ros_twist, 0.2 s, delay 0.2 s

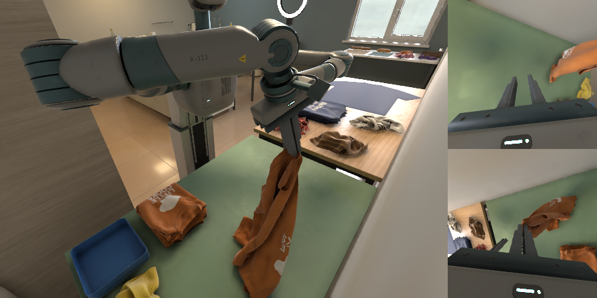R 607 -193 402, 12 36 -93, -31 -87 -38, 3. L 481 37 209, 34 -34 -88, 24 -87 43, 30. Base. Camera 787 -604 699, -60 56 -57, 71 71 -4

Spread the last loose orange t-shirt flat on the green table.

right_twist: {linear: {x: -0.002, y: -0.014, z: 0.001}, angular: {x: 0.01, y: -0.01, z: 0.00}}
right_gripper: {position: 0.006}
left_twist: {linear: {x: -0.001, y: -0.012, z: 0.001}, angular: {x: 0.01, y: 0.00, z: 0.00}}
left_gripper: {position: 0.030}
cmd_vel: {linear: {x: 0.000, y: 0.000}, angular: {z: 0.00}}
